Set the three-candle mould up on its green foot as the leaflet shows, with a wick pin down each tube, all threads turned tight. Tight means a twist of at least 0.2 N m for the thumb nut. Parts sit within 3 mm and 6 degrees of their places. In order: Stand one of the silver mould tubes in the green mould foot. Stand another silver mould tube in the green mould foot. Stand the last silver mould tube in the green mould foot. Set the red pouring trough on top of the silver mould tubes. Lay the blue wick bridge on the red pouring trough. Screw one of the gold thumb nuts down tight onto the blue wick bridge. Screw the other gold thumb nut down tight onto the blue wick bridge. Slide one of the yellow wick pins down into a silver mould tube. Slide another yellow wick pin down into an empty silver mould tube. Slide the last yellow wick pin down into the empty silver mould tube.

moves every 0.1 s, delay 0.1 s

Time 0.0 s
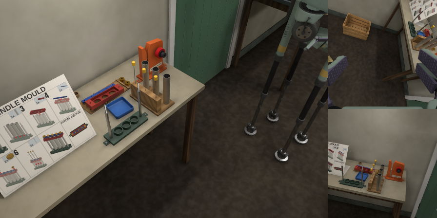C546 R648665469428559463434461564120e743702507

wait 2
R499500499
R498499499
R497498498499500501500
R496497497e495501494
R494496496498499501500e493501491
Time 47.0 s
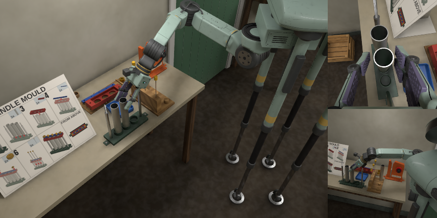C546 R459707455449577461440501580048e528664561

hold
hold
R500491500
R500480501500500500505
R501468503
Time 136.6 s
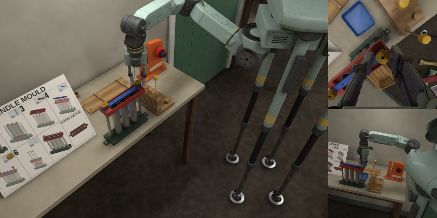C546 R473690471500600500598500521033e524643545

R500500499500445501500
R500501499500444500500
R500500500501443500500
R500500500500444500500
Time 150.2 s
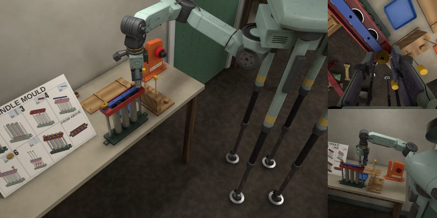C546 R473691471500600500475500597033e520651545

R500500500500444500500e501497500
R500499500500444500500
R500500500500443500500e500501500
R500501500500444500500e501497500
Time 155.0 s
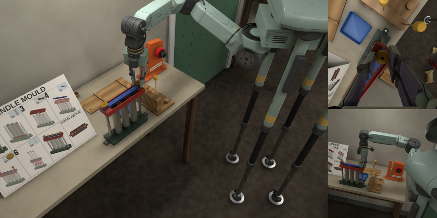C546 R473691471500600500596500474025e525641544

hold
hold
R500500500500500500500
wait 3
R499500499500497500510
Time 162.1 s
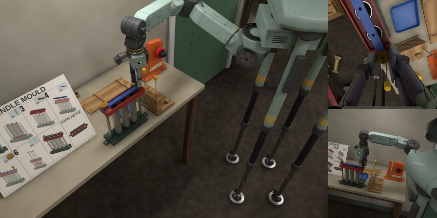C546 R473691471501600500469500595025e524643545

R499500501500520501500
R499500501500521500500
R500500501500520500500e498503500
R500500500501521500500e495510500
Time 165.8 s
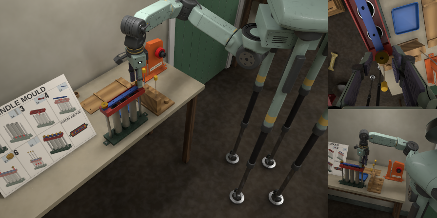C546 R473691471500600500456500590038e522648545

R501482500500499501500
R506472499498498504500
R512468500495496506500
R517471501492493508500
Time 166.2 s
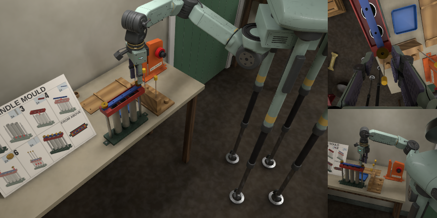C546 R474684471498600499455500589034e523645545

R520475502491491510500e518504527
R522481504491490511500
R524484505490490511500
R525488508490491511500
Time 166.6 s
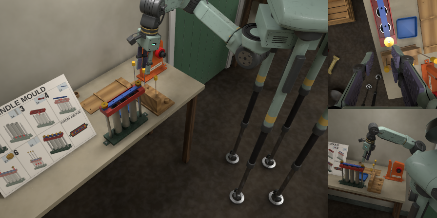C546 R484673472482597483442503581034e533647560

R525491510490491511500
R524496514490490510500
R523501517490490510500
R519506519490490510500
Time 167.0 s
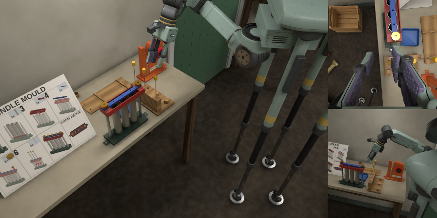C546 R493669476471590468432504573034e542655570

R514511521490490510500
R508516522490490511500
R503520521491491510500
R497525516493493508500
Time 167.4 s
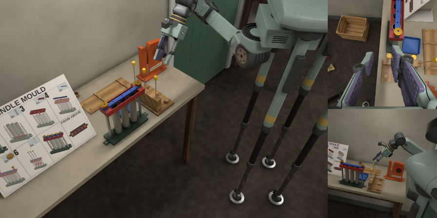C546 R499673485463579451422502562034e555677582

R492527509495495506500
R491521500497497503500
R493515495
R496508495
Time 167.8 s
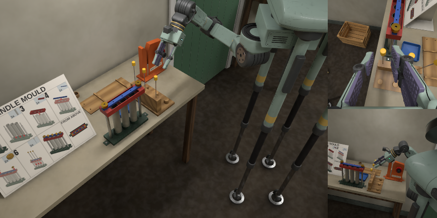C546 R497684489460570441417500555034e562697583

hold
hold
hold
R497505496
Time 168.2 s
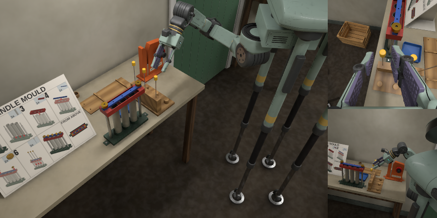C546 R496686488461571441417500555034e561698583

R495510492
R493513490e493508495
R493512490e492508494
R495510492
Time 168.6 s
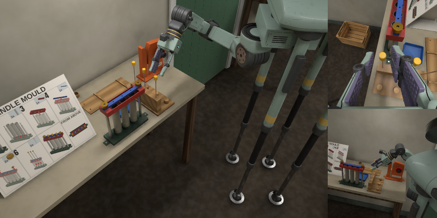C546 R494690485461571441417500555034e559699581

R497506495
R499503497
R499501499
hold
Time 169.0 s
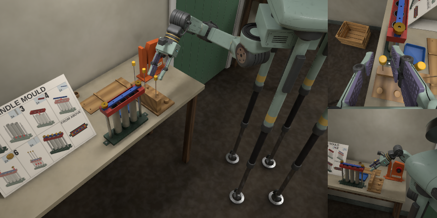C546 R492692483461571441417500555034e558701580

R500500500500500500466
hold
hold
hold
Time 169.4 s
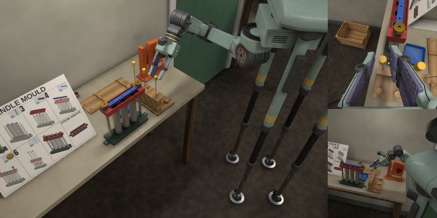C546 R492692482461571441417500555021e558701580

hold
hold
hold
hold
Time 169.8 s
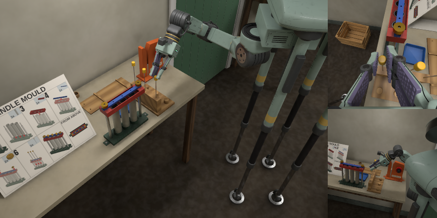C546 R492692483461571441417500555015e558701580

hold
hold
R500491500
R500480500
R500466500
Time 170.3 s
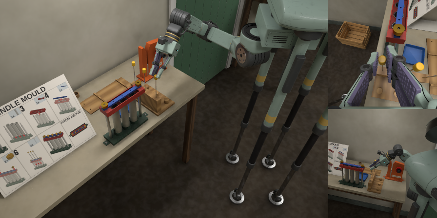C546 R492690483461571441417500555015e557700580

R500458500
R500455500
R499455498500500500500
R497459489500501500500
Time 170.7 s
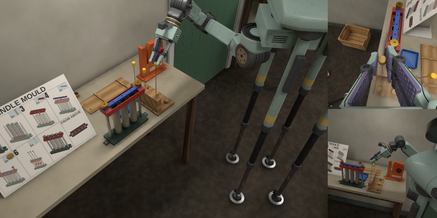C546 R492672483461571441417500555015e552687580

R495463479500502500500
R492467468500505500500
R490471461499507500500
R488472457499508501500
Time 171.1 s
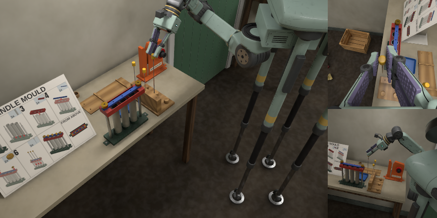C546 R490657472458571444420500560015e544670575

R486475458499508501500e477460470
R481477459499509501500e478462466
R474478461499509501500e479466464
R466479470500508501500
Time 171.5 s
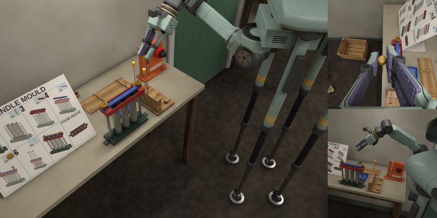C546 R483646454452571449428500569015e534651562

R458481480500508501500
R451484489499509501500
R450489497499508501500e481502474
R455498502499506501500e481512480
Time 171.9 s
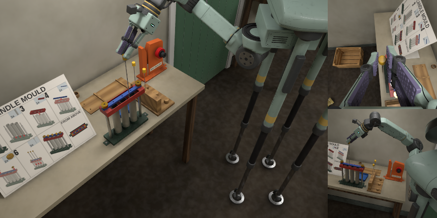C546 R465638446446571455436500577015e527641548

R462508504500504501500e487511488
R476513504500503501500
R490514503
R498510502
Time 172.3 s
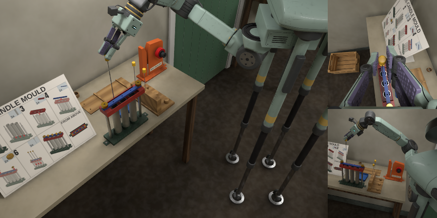C546 R452641447443571457440500580015e521644542

hold
hold
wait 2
R499501500
hold
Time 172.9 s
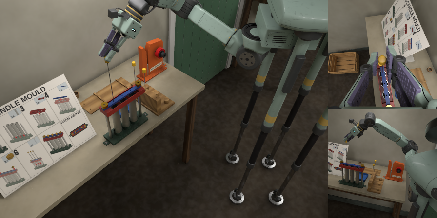C546 R452642447443570457440500580015e521646543

R498502500
R498503501
R499504501
R500505500
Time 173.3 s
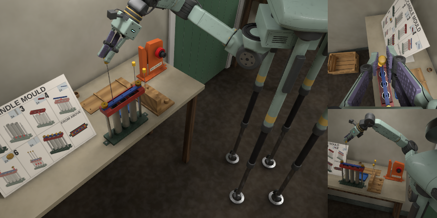C546 R451644447443570457440500580015e521647543

R501505500
hold
hold
hold
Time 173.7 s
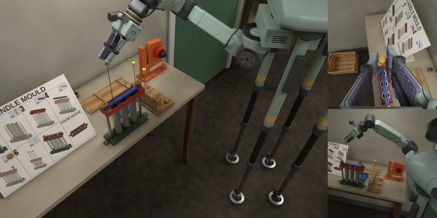C546 R452645447443570457440500580015e521647544

R500509500
R500519500
R500530500
R500537500
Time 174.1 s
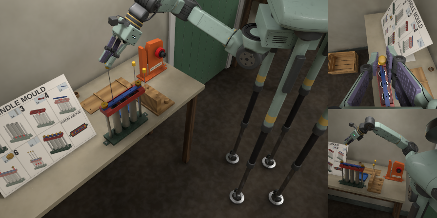C546 R452650447443570457440500580015e521649545

R500540500
R500541500
R500542499
R501541500
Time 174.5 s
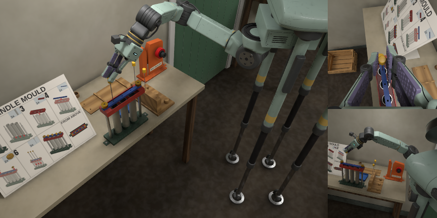C546 R451670447443570458440500580015e521660550

R501542500
R501539500e500524506
R500532500
R500523500
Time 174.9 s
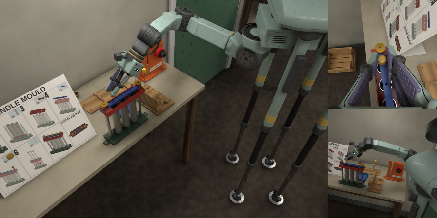C546 R452685447443570457440500580015e521667552

R501515500
R500511500
R500505500
hold
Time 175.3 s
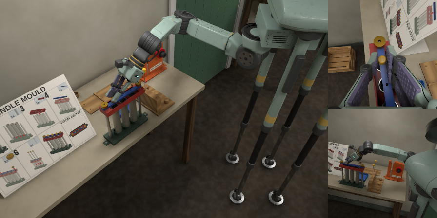C546 R451691447443570457440500580015e521672553

hold
hold
R500501500500500500510
hold
hold
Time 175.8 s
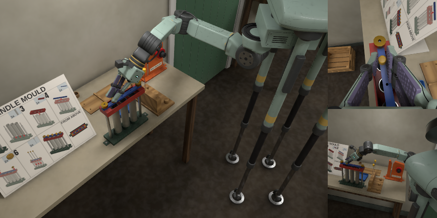C546 R452691447443570457440500580017e521672553

hold
hold
hold
hold
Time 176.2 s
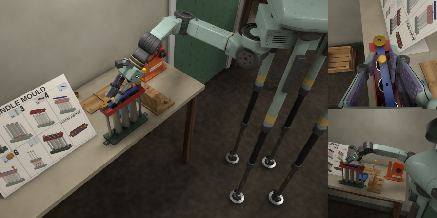C546 R452691447443570458440500580025e521672553

hold
hold
hold
R500490500500500500509
R501481501
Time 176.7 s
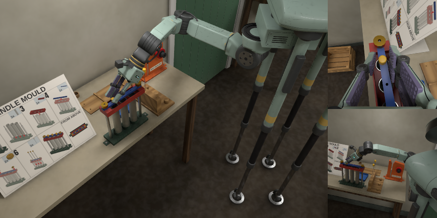C546 R452691447443570458440500580025e521672553

R506475507
R512475516501501500500
R520480528500503500500
R527487537500504500500
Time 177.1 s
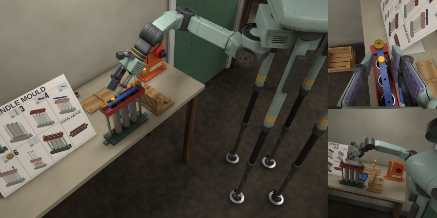C546 R454682450443570458441500581034e523667555

R530495542500505499500
R531500542500505499500
R532502542500504499500
R532502542500504500500
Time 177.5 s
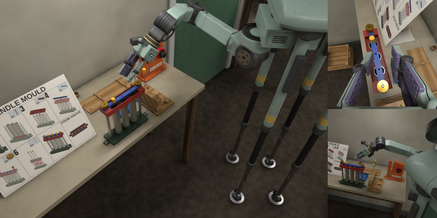C546 R466679467440570462446500584034e536667569

R531503542501505500500
R531503543501505499500
R529503540500504499500
R526505538500503499500
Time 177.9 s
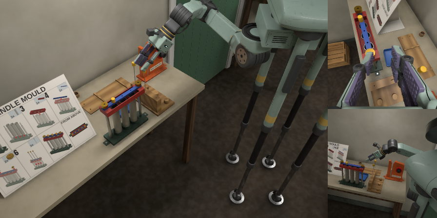C546 R481680487437570467453499588034e558673584

R517508528500502499500
R507511518
R498512507
R493511500
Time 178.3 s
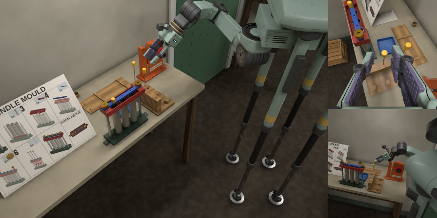C546 R487682497436570468455500589034e568678587

R494507497
hold
hold
hold
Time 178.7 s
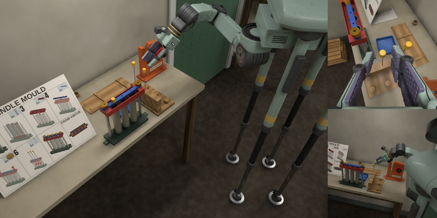C546 R485686497437571468455500589034e567680587

R496505498
R491510496
R489513495
R490513496
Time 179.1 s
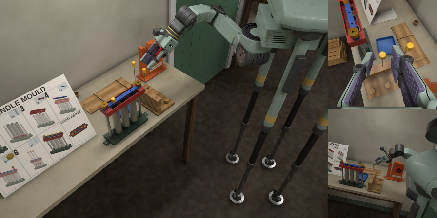C546 R483688496437571468455500589034e565681586

R492509496
R494506497
R497504498
hold
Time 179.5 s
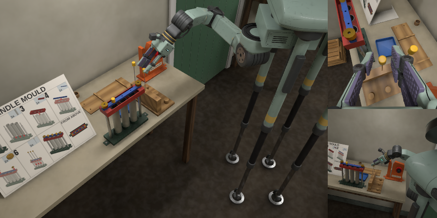C546 R480692495437571468455500589034e563682585

hold
R500499501500500500466
hold
R500500500
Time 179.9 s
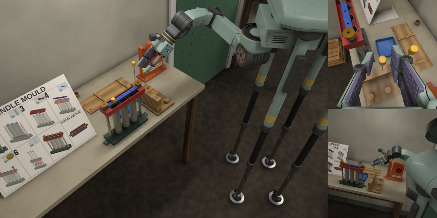C546 R480692495437571468455500589030e562683585

hold
hold
hold
hold
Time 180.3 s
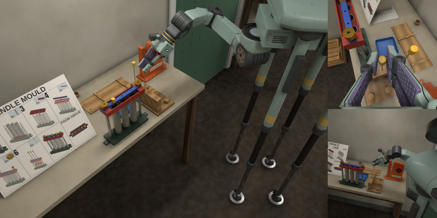C546 R480692494437571468455500589015e562683585

hold
R500491500
R500480500
R500468500
